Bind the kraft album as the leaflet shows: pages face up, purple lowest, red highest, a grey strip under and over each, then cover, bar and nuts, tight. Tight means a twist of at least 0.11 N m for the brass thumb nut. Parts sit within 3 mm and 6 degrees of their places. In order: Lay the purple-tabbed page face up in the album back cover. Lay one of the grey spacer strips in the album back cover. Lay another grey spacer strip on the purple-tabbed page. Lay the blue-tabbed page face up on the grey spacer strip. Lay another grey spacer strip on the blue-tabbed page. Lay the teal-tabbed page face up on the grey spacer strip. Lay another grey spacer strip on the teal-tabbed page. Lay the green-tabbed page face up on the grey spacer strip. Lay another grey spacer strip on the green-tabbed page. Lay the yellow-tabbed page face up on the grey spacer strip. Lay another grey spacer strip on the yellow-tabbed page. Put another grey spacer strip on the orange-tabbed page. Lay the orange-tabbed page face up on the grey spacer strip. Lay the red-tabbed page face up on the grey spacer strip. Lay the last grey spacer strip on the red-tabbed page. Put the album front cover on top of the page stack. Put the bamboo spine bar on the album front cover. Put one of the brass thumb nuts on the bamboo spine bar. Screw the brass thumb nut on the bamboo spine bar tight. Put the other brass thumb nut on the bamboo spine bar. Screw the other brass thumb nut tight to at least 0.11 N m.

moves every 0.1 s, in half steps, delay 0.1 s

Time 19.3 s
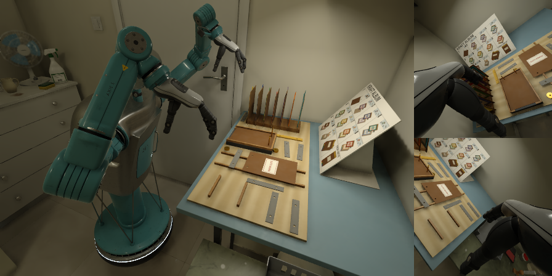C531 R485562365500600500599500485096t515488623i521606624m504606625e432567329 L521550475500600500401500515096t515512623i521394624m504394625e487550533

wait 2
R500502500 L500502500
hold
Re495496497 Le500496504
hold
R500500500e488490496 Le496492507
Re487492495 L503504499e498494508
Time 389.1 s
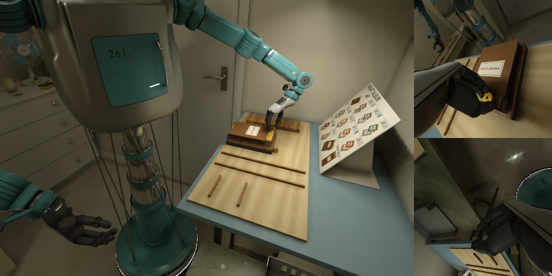C531 R439604324600502496498600504024t515527624i521567625m505566625e351520324 L574610460500600500590500544017t515471624i524438626m507439626e540526482

hold
hold
L500500500500492500500t499494499i500503499m500503499
L500500500500482500500t500499500i500501500m500501500
L500500500500464500500t500501500i500499500m500499500
L500502500500446500500t500501500i500498500m500499500
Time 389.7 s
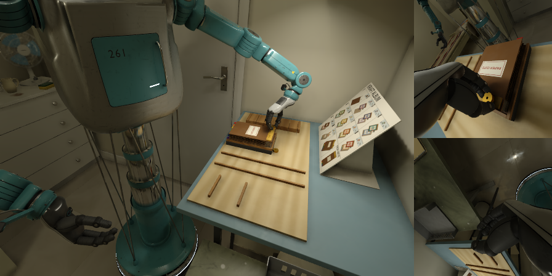C531 R439604324600502496498600504024t515527624i521567625m505566625e351520324 L573610460500600500586500551019t515472625i524438626m507438626e540526484

L500502500500426500500t500502500i500497500m500498500
L500500500500410500500t500503500i500497500m500498500
L500498500498396499500t500505500i500493500m500492499
L500498500498388499500t500502500i500495500m500494499
L498498499498384499500
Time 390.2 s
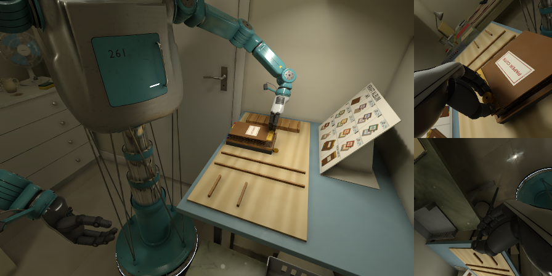C531 R440604324600502496498600504024t515527624i521567625m505566625e351520324 L574610460500600501517499599031t515477625i524431626m507430626e534515507

L499498497498384499500m499500500
L501500498498384499500m500501500
L501500498498384499500
L500500500498384499500
L500502500500384500500
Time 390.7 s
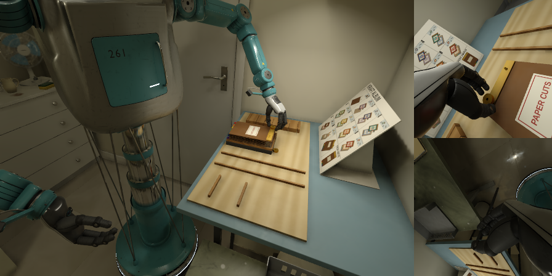C531 R439604324600502496498600504024t515527624i521567625m505566625e351520324 L574610459500600500430500572031t515476625i524430626m507431625e533505513

L499502502500384500500
L500502500500384500500
L500500500500384500500e506558467
L499500497500386500500
L500500496503392499500
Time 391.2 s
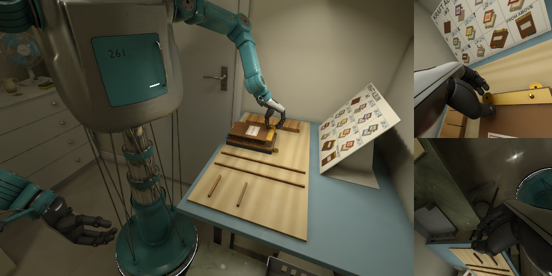C531 R439604324600502496498600504024t515527624i521567625m505566625e351520324 L574610460500600499406500466031t515476625i524430626m507431625e533517507

L499502497502400501500
L501500498500416500500
L501500498500434500500
L501500498500454500500
L501502498502472501500
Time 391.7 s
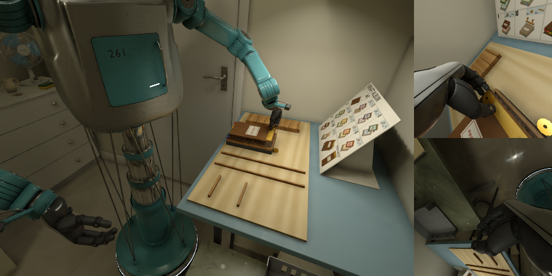C531 R440604324600502496498600504024t515527624i521567625m505566625e351520324 L574610460500600499446499416031t515476625i524430626m507431625e533528498

hold
L501500498501496498500
hold
hold
hold
Lt500494500i500507500m500505500
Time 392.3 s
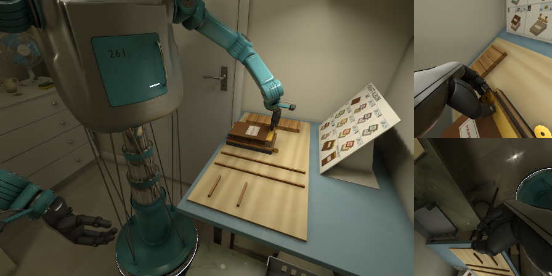C531 R439604324600502496498600504024t515527624i521567625m505566625e351520324 L574610460500600500454500411031t515476625i524430626m507431625e533530495

hold
Lt500494500i500508500m500506500
Lt500495500i500508500m500506500
Lt500498499i500503499m500501499
Lt501494498i499504498m499502498
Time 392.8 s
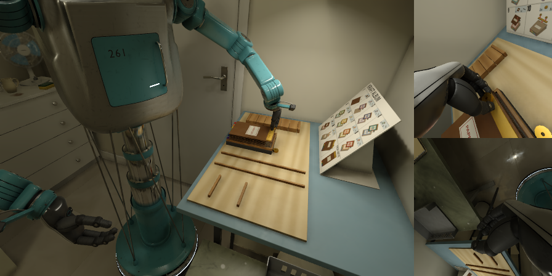C531 R440604324600502496498600504024t515527624i521567625m505566625e351520324 L574610460500600500454500411019t515471625i525438627m507437626e533530495

Lt501489497i499505498m499504498
Lt501488497i499506498
L500500500500504500500
L500500500500510500500i498507498m500505498
L499498502500520500500
L500498500500534500500e506476519
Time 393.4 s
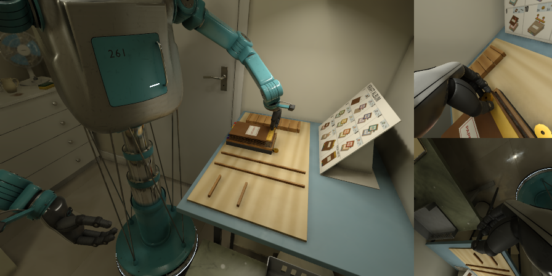C531 R440604324600502496498600504024t515527624i521567625m505566625e351520324 L574610459500600500451500413017t515470624i524439626m506437625e533530496

L500500500500550500500
L500500500500564500500
L500500500500576500500
L500500500500586500500
L500498500499594502500
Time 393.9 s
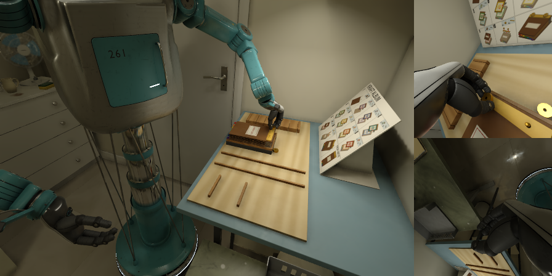C531 R439604324600502496498600504024t515527624i521567625m505566625e351520324 L574610459500600500416501445017t516470624i524439626m506437625e534522503

L500498500499596502500
L500500500500596500500
L500500500498596499500
L502498501498598499500
L502498501500598500500
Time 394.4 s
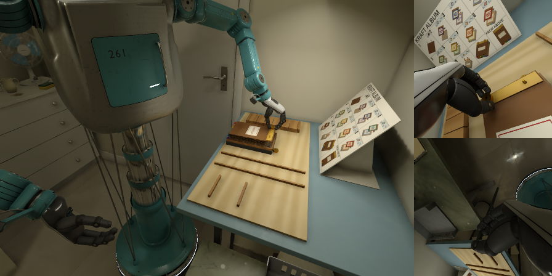C531 R439604324600502496498600504024t515527624i521567625m505566625e351520324 L573610459500600500407500536017t516470624i524439626m506437625e533506512

L503498499500596500500
L500500500499596502500
L501500503499596502500t499489497m500504499
L501500503500596500500e499538488
L502500501500596500500
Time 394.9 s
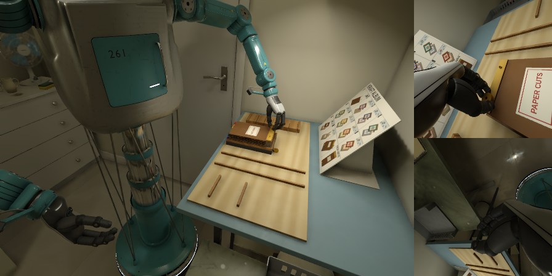C531 R440604324600502496498600504024t515527624i521567625m505566625e351520324 L573610459500600500460500592017t516470624i524439626m506437625e533507512

L502500501500596500500
L500500500500596500500
L500500500502594501500
L500500500502590501500
L501500498502584501500
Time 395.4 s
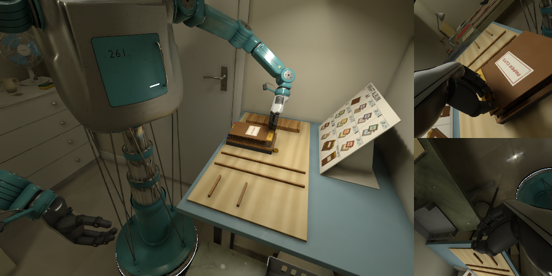C531 R440604324600502496498600504024t515527624i521567625m505566625e351520324 L573610460501600500544500590017t515470624i524439626m506437625e535521502

L501500498502572501500
L499500497502558501500
L499500497500542500500
L499500497500528500500
L501498498500516500500
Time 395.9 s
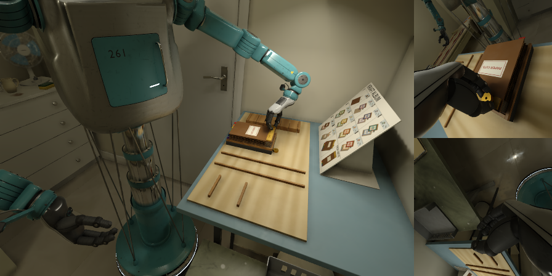C531 R440604324600502496498600504024t515527624i521567625m505566625e351520324 L573610460500600500587500550017t515470624i524439626m506437625e539527485

hold
hold
L499500497500492500500t499492498i499505499m500503499
L499500497500482500500t500497499i500502499m500501499
L500500500500464500500t500501500i500499500m500499500
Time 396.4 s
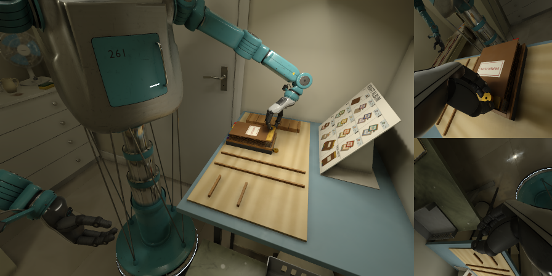C531 R440604324600502496498600504024t515527624i521567625m505566625e351520324 L574610460500600500589500545017t515470624i524439626m506437625e539527483

L500500500500446500500i500498500m500498500
L500500500500426500500t501501500i500498500m500498500
L500500500500410500500t501502500i500498500m500498500
L500498500498396499500t501505500i500493500m500495500
L500498500498388499500t500504500
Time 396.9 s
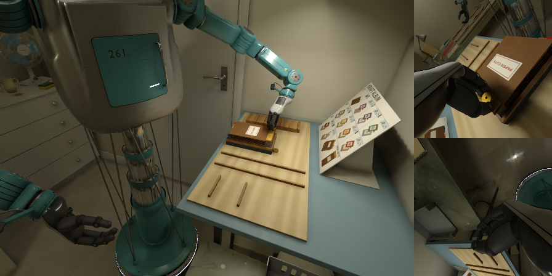C531 R440604324600502496498600504024t515527624i521567625m505566625e351520324 L573610460500600501546499589023t515473625i524436626m506434625e534520503

L500498500498384499500t500502500
L500498500498386499500i500499500
L500500500500406500500
L500502500500426500500
L502500496498438499500
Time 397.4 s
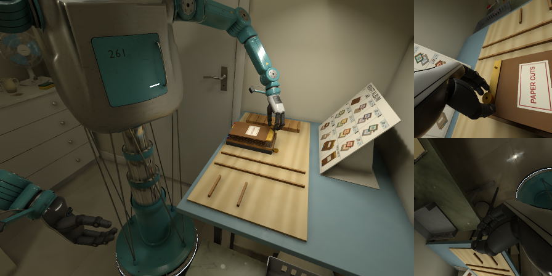C531 R439604324600502496498600504024t515527624i521567625m505566625e351520324 L573610460500600501456499590031t515476625i524430626m506430625e532506513

L503498499498436499500
L503500499500418500500
L500502500502398501500
L497502501502386501500
L499500502501384498500
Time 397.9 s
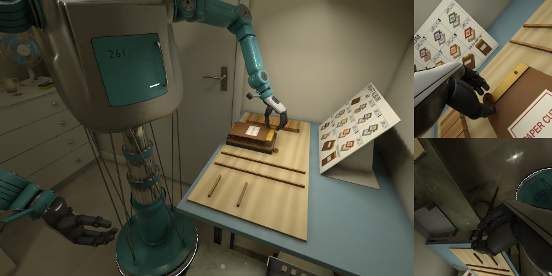C531 R439604324600502496498600504024t515527624i521567625m505566625e351520324 L574610459500600499411500545031t515476625i524430626m506430625e533506512

L502500501501384498500
L501500498500386500500
L501500498502392501500e506564449
L501500498503402499500
L503500499501418498500
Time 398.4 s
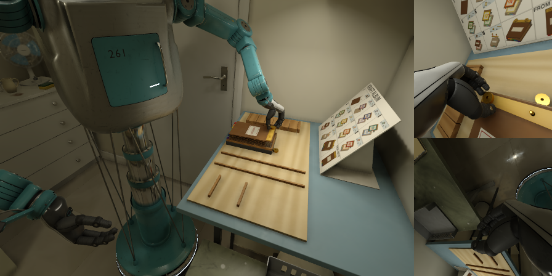C531 R439604324600502496498600504024t515527624i521567625m505566625e351520324 L573610460499600499415499448031t515476625i524430626m506430625e534520504

L503500499501434498500
L503500499500456500500
L501502498500474500500
hold
L500500500
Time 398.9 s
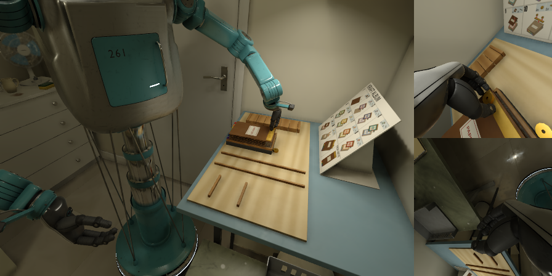C531 R440604324600502496498600504024t515527624i521567625m505566625e351520324 L574610460500600500453500412031t515476625i524430626m506430625e534529495

hold
hold
Lt500498500i500503500m500501500
Lt500494500i500507500m500505500
Lt500494500i500507500
Lt500494500i500508499m500505500
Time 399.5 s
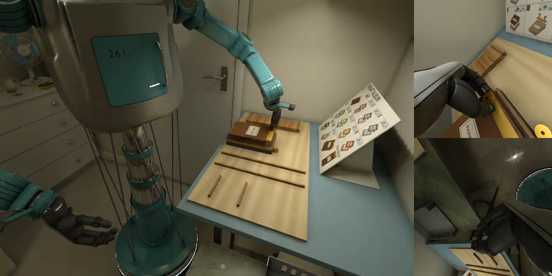C531 R440604324600502496498600504024t515527624i521567625m505566625e351520324 L574610460500600500453500412022t515472625i524436626m506434625e534529495

Lt500500499i500508499m500505500
Li499502500m500505500
Lt500497499i499502499m500501499
Lt501491499i499503499m500501499
Lt501487497i499505498m500502498
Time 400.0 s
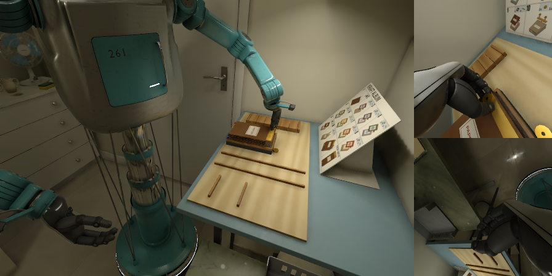C531 R440604324600502496498600504024t515527624i521567625m505566625e351520324 L574610460500600500453500412019t515472624i524439626m506438625e534529495

L500500500500502500500t501490498
L500500500500508500500
L500498500500522500500t500492498
L500498500500536500500
L500500500500550500500
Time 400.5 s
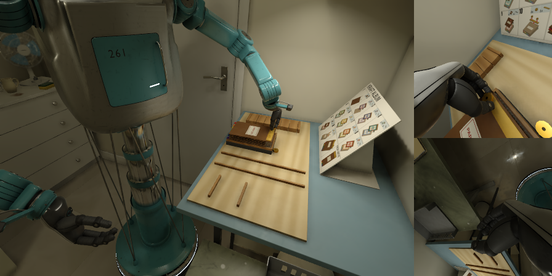C531 R440604324600502496498600504024t515527624i521567625m505566625e351520324 L574610459500600500444500417017t515470624i524439626m506437625e534528497

L500500500500564500500
L500500500500578500500
L500500500500590500500
L500498500500596500500
L500498500500596500500t501490498i499506499m500504499
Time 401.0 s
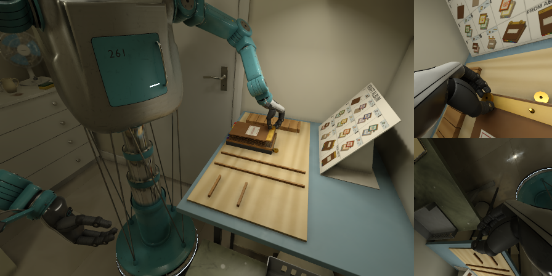C531 R439604324600502496498600504024t515527624i521567625m505566625e351520324 L574610459500600500402500478017t515470624i524439625m506437625e533516508

L500500500500596500500t501489497i499506498
L500500500498596499500i499507498
L500498500497596501500
L500498500499596502500i499506498
L501498498500594500500t500489497m500505498
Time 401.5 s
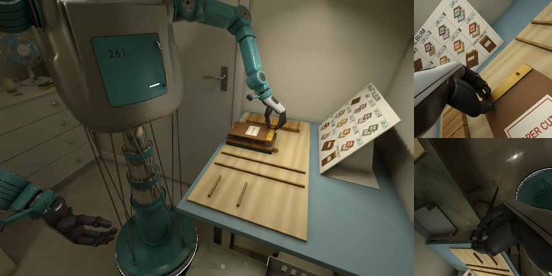C531 R440604324600502496498600504024t515527624i521567625m505566625e351520324 L573610459500600500415500553016t515470624i524439626m506437625e533506512

L500500500500592500500
L499500502499590502500
L499500502499592502500e498536490
L500500500500594500500
L499500502502596501500
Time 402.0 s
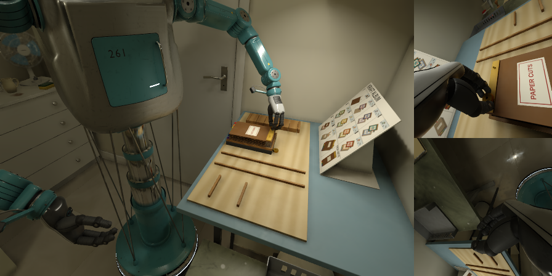C531 R440604324600502496498600504024t515527624i521567625m505566625e351520324 L574610460501600500483500599016t515470624i524439626m506437625e532509512

L500500500501596503500
L500500500501596503500
L500500500500592500500t496490497i499508498m500503499
L500500500500586500500
L498500499502574501500
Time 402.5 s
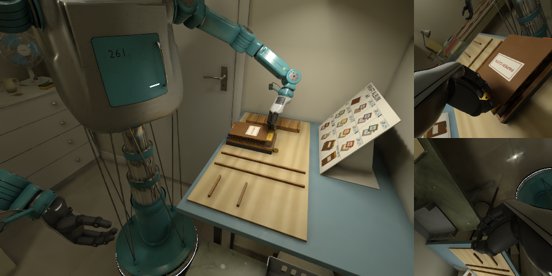C531 R439604324600502496498600504024t515527624i521567625m505566625e351520324 L574610460501600499562500578016t518469624i525438626m506438625e536523498

L498500499502560501500t495492498
L497500501502546501500t495491497
L497500501502530501500
L498500499500516500500t495490497
L501500498500508500500i498506498
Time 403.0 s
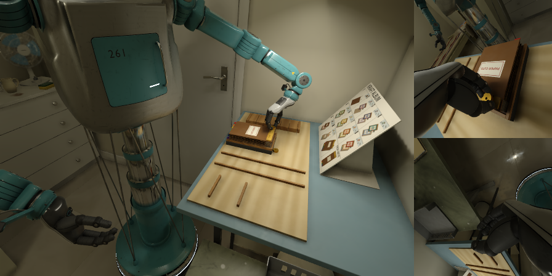C531 R439604324600502496498600504024t515527624i521567625m505566625e351520324 L573610460500600500589500545016t517469624i525440626m506438625e539527483

hold
hold
L501500498500490500500t496492498i499505499
L501500498500478500500t499497499i500502499m500501499
L501500498500460500500t500501500i500499500m500499500
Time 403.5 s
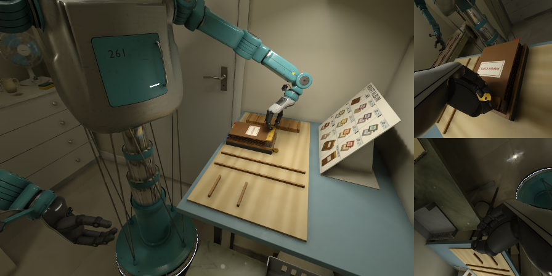C531 R439604324600502496498600504024t515527624i521567625m505566625e351520324 L573610460500600500588500548016t516470624i524440626m506437625e539527482

L501500498498442499500m500499500
L500500500498432499500t500502500i500498500m500499500
L499500502500434500500t500502500i500498500m500498500
L500500500500450500500t500505500i500494500m500495500
L500500500500468500500i499491499m500495500
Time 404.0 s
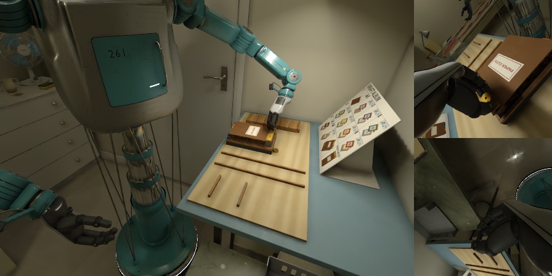C531 R439604324600502496498600504024t515527624i521567625m505566625e351520324 L573610460500600501553500585022t516473624i524437626m506434625e536523497

L500500500498484499500t500502500i499493499m500497500
Li500498500
hold
Lt499500500
hold
Lt500495500i500506500m500505500
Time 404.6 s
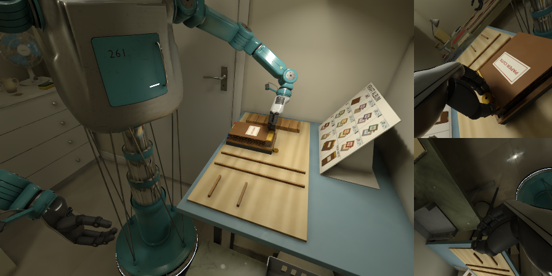C531 R440604324600502496498600504024t515527624i521567625m505566625e351520324 L573610460500600500544500590030t515476624i524430626m506430625e535521502

L501500498t500495500
Lt500495500i500506500m500505500
Lt500496500i500506500m500505500
L500500500t500501500i500506500m500505500
Li500501500m500502500
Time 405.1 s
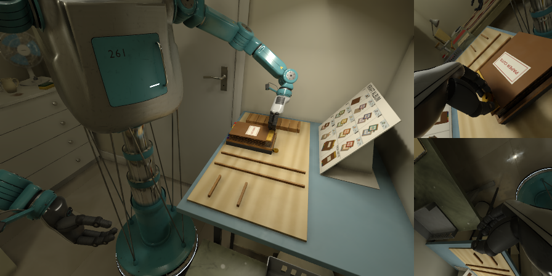C531 R439604324600502496498600504024t515527624i521567625m505566625e351520324 L573610460500600500544500590019t515472625i524438626m506437626e535521501

Lt500489497i499505498m500503498
Lt502478493i498509496m500507496
Lt502472490i497513495m500511495
Lt502474491i497514495
Lt502475491
Lm499511495
hold
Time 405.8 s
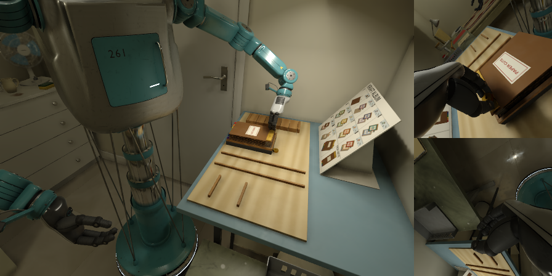C531 R440604324600502496498600504024t515527624i521567625m505566625e351520324 L573610460500600500544500590016t516469624i524439625m506438625e535521501

hold
L500500500500508500500
L500500500500522500500
L501500498500538500500
L501500498500550500500
L500500500502556501500
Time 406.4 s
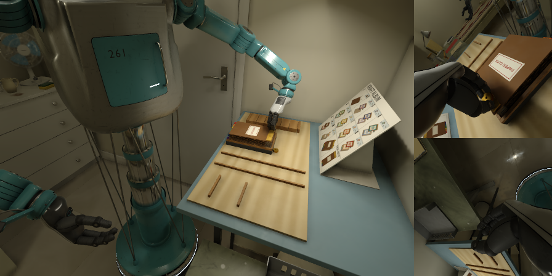C531 R440604324600502496498600504024t515527624i521567625m505566625e351520324 L574610460500600500560500580015t517469624i524438626m505439624e536523498

L500500500502556501500
L500498500502552501500
L497498501500542500500t495477491i498515495
L497498501500528500500t493477491m501507497
L499500502500514500500
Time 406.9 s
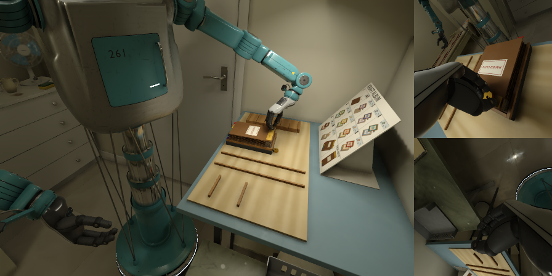C531 R440604323600502496498600504024t515527624i521567625m505566625e351520324 L574610460500600500588500547013t522468624i524438626m505441624e539527483

Lt491477491
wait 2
Lt495488496i498508497m500503498
Lt501500500i500501500m500501500
Lt501501500i500499500m500499500
Lt500501500i500499500m500498500
Lt499501500i500498500m500497500
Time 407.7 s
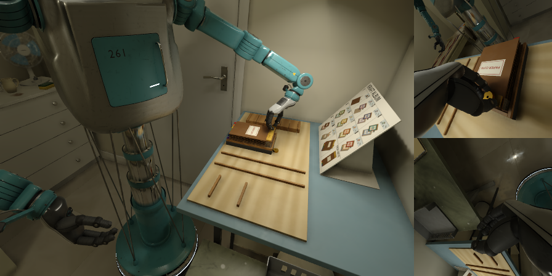C531 R440604323600502496498600504024t515527624i521567625m505566625e351520324 L574610459500600500590500544016t523470624i525437626m505441624e539528481

Lt499502500i500497500m500497500
L499500502t496509500i500491500m501490500
Lt495509500m501487500
Lt495505500i499495499m501491500
Lt496501500m501497500
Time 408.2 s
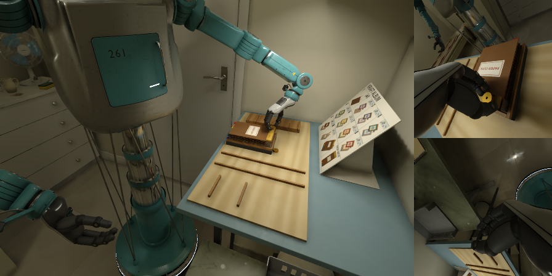C531 R440604324600502496498600504024t515527624i521567625m505566625e351520324 L574610460500600500590500544033t520477624i525429626m506430625e539527481

Lm500501501
hold
L500498500500496500500t499500500
L500496500500488500500
L500492500501474498500
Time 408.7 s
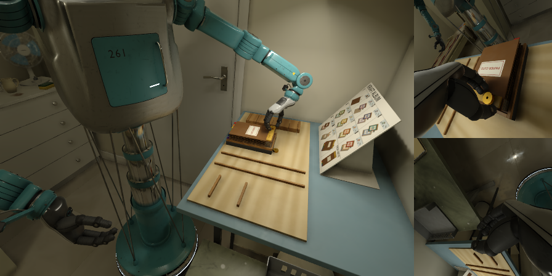C531 R440604324600502496498600504024t515527624i521567625m505566625e351520324 L574610460500600500588500547036t515479624i524427625m506428626e539527483

L499488502500458500500
L499486502500438500500
L500484500500420500500
L500480500498404499500
L500478500498392499500
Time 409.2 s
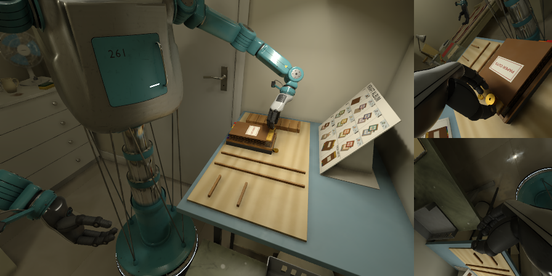C531 R440604324600502496498600504024t515527624i521567625m505566625e351520324 L574606460500600501546499589036t515479624i524427625m506428626e535518503

L501476498497386501500
L499476497497386501500
L500482500498402499500
L499492502500432500500
L499498502500456500500
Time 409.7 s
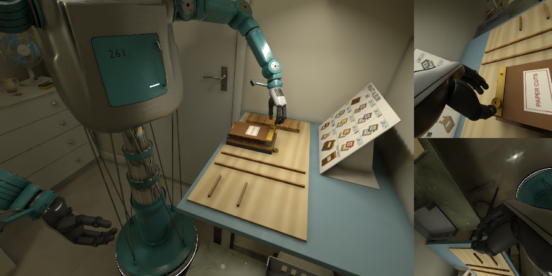C531 R439604324600502496498600504024t515527624i521567625m505566625e351520324 L573601459500600500465500594036t515479624i524427625m506428626e533501513

L500500500498466499500
L501500498498468499500
L504500497500468500500
L501500498500466500500
L501500498500444500500
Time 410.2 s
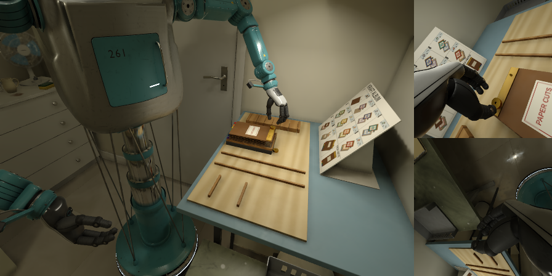C531 R439604324600502496498600504024t515527624i521567625m505566625e351520324 L574601459500600499438500578036t515479624i524427625m506428626e533497514

L501500498500414500500
L500500500500392500500
L500500500502386501500e491564500
L500500500502390501500
L497502505502398501500
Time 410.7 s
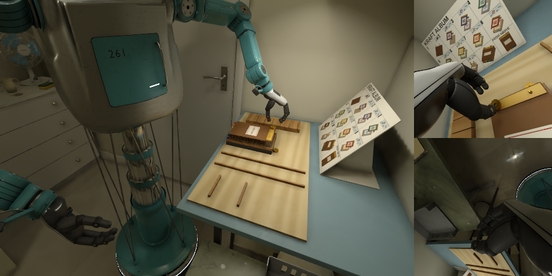C531 R439604324600502496498600504024t515527624i521567625m505566625e351520324 L574602459499600500400499497036t515479624i524427625m506428626e531508514

L501500498501414498500
L501500498501430498500
L501500498501450498500
L503500499501468498500
L500502500502484501500
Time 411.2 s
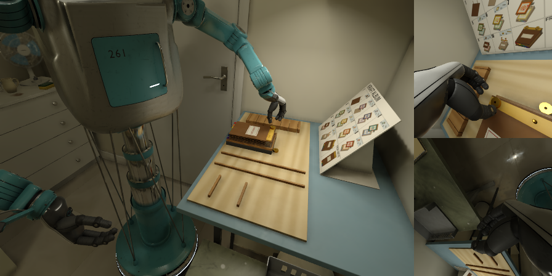C531 R440604324600502496498600504024t515527624i521567625m505566625e351520324 L574601459500600500416500445036t515479624i524427625m506428626e529523509

L500500500500494500500
hold
hold
L506502496500498500500
L514506491500496500500
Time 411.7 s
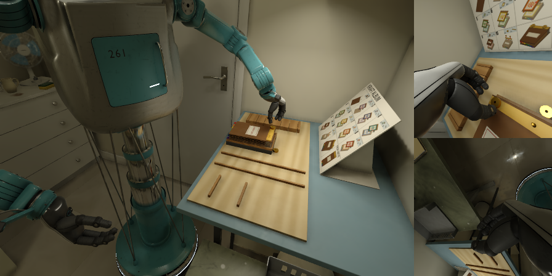C531 R439604324600502496498600504024t515527624i521567625m505566625e351520324 L574601459500600500419500441036t515479624i524427625m506428626e529525508

L523510481500494500500
L533516470500490500500
L544522458500486500500
L549528449500482500500
L531536440501478498500
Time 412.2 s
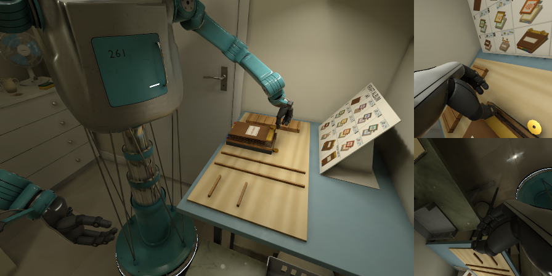C531 R440604324600502496498600504024t515527624i521567625m505566625e351520324 L583606451499600500426499433036t515479624i524427625m506428626e529537494

L504542435501474498500
L469538442501474498500
L446534456501478498500e484530453
L445530472500482500500
L459528479498488499500
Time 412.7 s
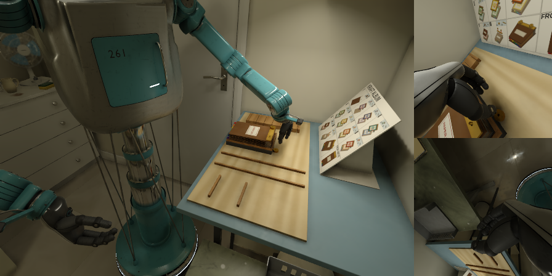C531 R439604323600502496498600504024t515527624i521567625m505566625e351520324 L577615438500600500440500420036t515479624i524427625m506428626e527545479

L477524488500494500500
L491520495500498500500
hold
hold
hold
